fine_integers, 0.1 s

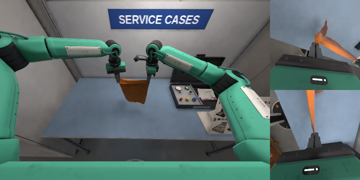R 613 -91 328, 0 4 -100, 100 -1 0, 2. L 614 115 329, 0 0 -100, 21 -98 0, 2. Base. Head 0 46. Camera 138 0 723, 69 0 -72, 0 -100 0
61293,-9107,32838,-22088,-21913,-395,233,61396,11511,32851,-31238,-3279,27,247,0,0,0,0,7980

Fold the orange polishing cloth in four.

64444,-8649,32628,-22399,-22032,-97,33,64547,12123,32639,-30966,-5316,-90,0,-3,-6,0,12,7979
